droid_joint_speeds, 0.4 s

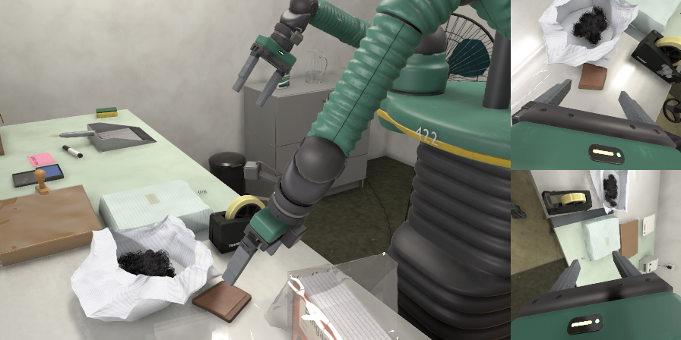R joints 115 97 111 135 86 -77 -77, 393 -437 313, 57 -3 -82, 82 12 57, 73. L joints -12 56 -1 94 68 24 68, 578 -11 114, 24 -43 -87, -88 -47 -1, 107. Torso joints 797. Base. Camera 848 614 572, -38 -84 -38, -91 41 -1

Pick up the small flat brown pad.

[-0.07, -0.06, -0.32, -0.22, -0.22, 0.12, -1.38, 0.42, -0.08, 0.25, -0.08, -0.29, -0.07, 0.04, 0.17, 0.03, -0.002, 0.000, 0.000, 0.000]
